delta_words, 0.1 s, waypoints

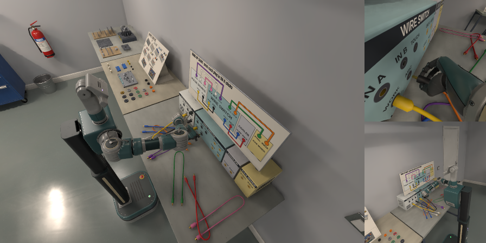R 117 1078 780, 42 88 24, 49 0 -87, 16, tips 13 29 124, 25 60 125, 0 60 124, -10 43 56, -22 42 51. Base. Camera 1979, 0 76 65, 100 -1 0

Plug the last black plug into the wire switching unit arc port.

R right 2 up 1 away 1 tipnear 1 ccw 1 tipleft 2 close 15t505539481i496481491m505482490r500500500l500500500 B500501500
